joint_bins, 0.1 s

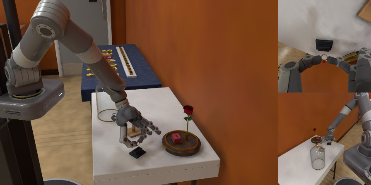R joints 37 47 50 130 -125 57 22, 570 -11 55, 43 -25 -87, 50 87 0, 15, tips 0 -21 157, 30 113 167, 0 17 160, -30 110 168. Torso joints 769. Camera 754 -898 725, -18 89 -42, 98 20 0

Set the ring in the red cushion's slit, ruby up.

130 128 131 125 132 124 117 0 128 128 128 128 128 128 128 128 128 128 128 128 127
